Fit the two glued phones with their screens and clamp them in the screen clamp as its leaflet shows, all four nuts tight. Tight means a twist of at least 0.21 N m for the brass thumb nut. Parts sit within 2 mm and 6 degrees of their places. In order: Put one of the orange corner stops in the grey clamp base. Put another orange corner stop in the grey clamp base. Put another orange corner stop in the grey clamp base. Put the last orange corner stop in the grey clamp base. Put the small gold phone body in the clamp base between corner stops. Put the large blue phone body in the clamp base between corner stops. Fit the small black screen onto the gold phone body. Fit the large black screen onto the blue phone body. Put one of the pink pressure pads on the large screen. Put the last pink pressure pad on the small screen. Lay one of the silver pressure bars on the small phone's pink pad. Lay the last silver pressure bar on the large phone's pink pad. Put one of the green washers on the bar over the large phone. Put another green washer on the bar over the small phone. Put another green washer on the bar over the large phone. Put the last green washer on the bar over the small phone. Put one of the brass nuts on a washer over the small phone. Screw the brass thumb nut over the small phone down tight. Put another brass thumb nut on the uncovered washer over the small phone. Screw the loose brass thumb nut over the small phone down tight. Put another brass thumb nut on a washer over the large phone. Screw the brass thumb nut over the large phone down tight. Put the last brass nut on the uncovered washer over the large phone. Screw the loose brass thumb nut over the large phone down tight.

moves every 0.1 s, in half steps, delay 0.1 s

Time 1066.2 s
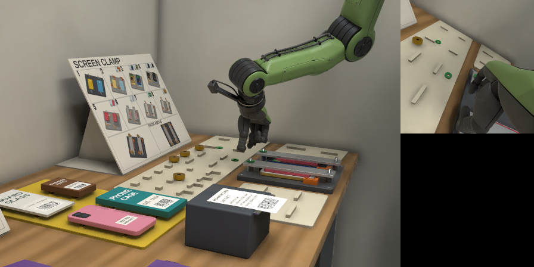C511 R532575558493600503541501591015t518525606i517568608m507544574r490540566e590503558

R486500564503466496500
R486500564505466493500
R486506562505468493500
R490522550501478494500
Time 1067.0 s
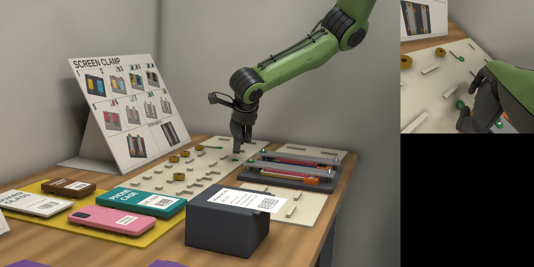C511 R528582578499600503507497600015t518525606i517568608m507544574r490540566e589497568

hold
hold
R500498500500500500500
hold
R500500502498494500500
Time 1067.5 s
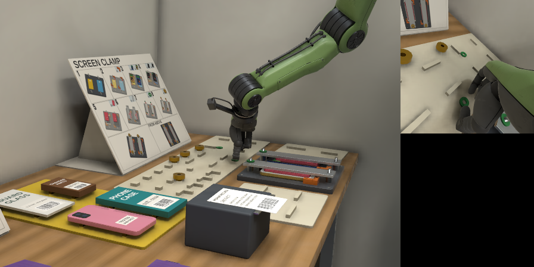C511 R528585578499600501509499600015t518525606i517568608m507544574r490540566e588498566

R500504502498490498500
R500510502498494498500
R500514498498504500500
R500514498500508500500
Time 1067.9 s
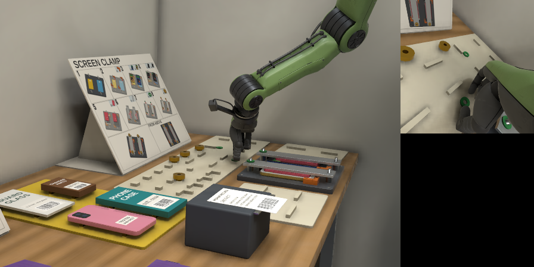C511 R528586579500600500505500600015t518525606i517568608m507544574r490540566e588498566

R500510500500508500500
R500506500
hold
hold
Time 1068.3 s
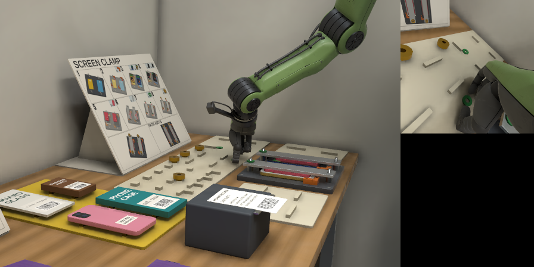C511 R528588578500600500509500600015t517525606i517568607m507544574r490540566e587499564

Rt500504500i500497501
Rt500505500i500496501
hold
Ri500495500
Rt500502500
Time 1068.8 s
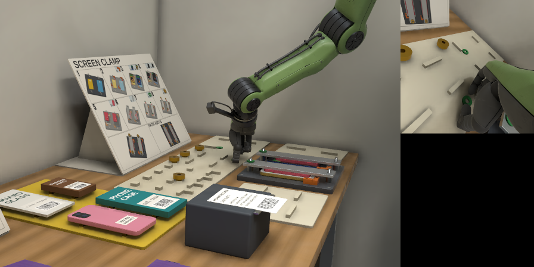C511 R528588579500600500509500600010t517529606i517566607m507544574r490540566e587499564

Ri500496500
Rt500502500i500496501
Rt500503500
Ri500496501
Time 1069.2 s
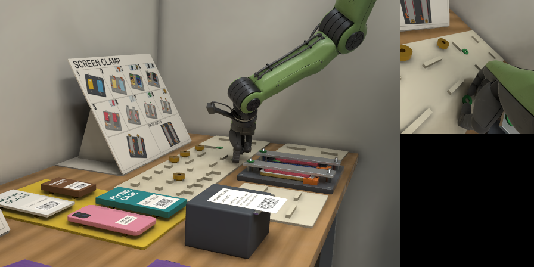C511 R528588579500600500509500600007t517531606i518563607m507544574r490540566e587499564

Rt500500499i500499500
Rt501502498i501497498m500500497r500500498
Rr500500497
Rt501503499i501496499m500500497
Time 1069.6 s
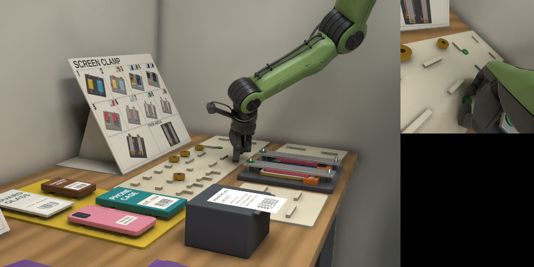C511 R528588579500600500509500600006t517532606i518562607m507544573r490540565e587499564

Rm500500497r500500497
Rm500500497r500500497
Rt500503499i500496499m500500497
Rm500500497r500500497
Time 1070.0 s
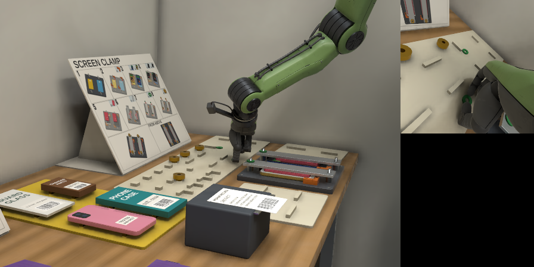C511 R528588579500600500509500600006t518532606i518562607m507544569r490540561e587499564

hold
Rm500500497r500501498
hold
R500500498500498500500
R500494498500496500500m500501499r499501499
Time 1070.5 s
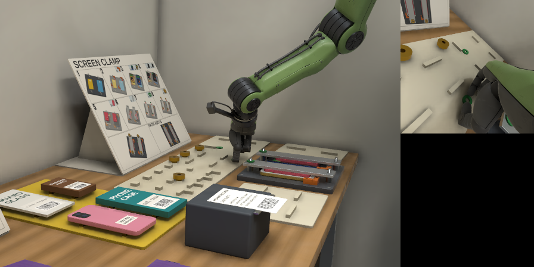C511 R528588579500600500509500600006t517532606i518562607m507544565r490541558e587499564

R500488498500492500500
R502484500500490500500
R502482500500490500500
R500482500500490500500
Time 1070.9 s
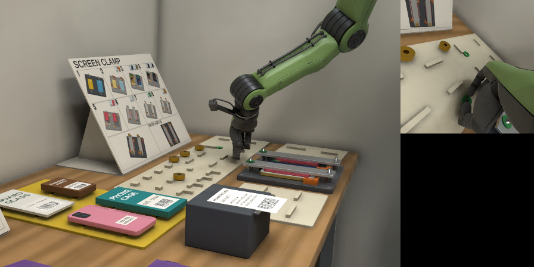C511 R528585578500600500504500600006t518532606i518562607m507545564r489542557e589498566

R500488500
R500496500500496500500
hold
hold
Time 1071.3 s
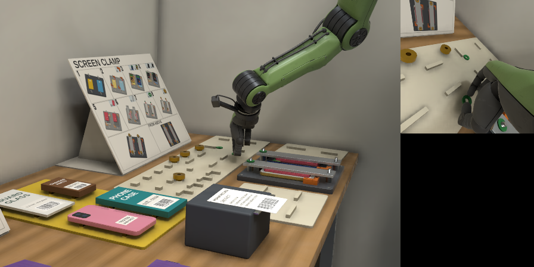C511 R528583579499600500499500600006t518532606i518562607m507545564r489542557e590497569

R500488498502500500500
R500474498504500499500
R502456500506496501500
R510448497506494501500
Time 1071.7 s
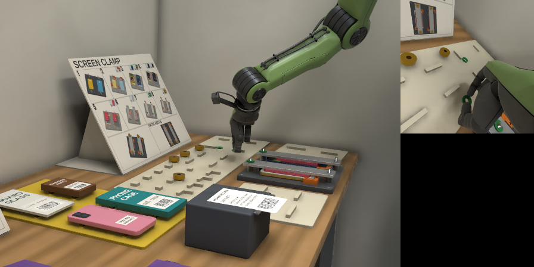C511 R528580578499600502499498600006t518532606i518562607m507545564r489542557e590496570

R540458483504500499500
R575478468498510500500
R598494459496518501500
R602500461496522499500
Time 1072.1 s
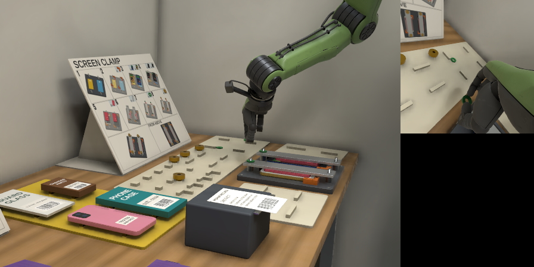C511 R538573574499600504501496600006t518532606i518562607m507545564r489542557e597493575

R602502461496526499500
R602502463496526499500
R604502464496528499500
R605502466496530499500
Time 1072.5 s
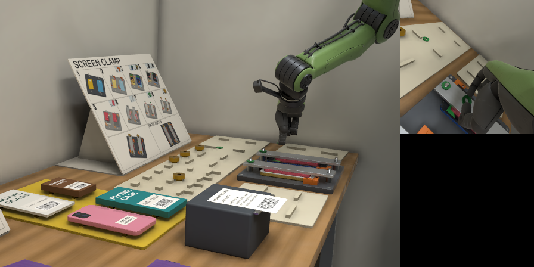C511 R558573567500600500519500598006t518532606i518562607m507545564r489542557e610492574

R607500466498532498500
R603500469498532498500
R591500472500530498500
R576502478500526498500
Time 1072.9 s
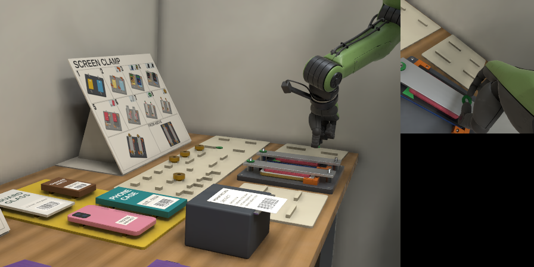C511 R580572561500600499540501592006t518532606i518562607m507545564r489542557e624491571

R555512485500520498500
R533522490500512498500
R513518494500506498500
hold
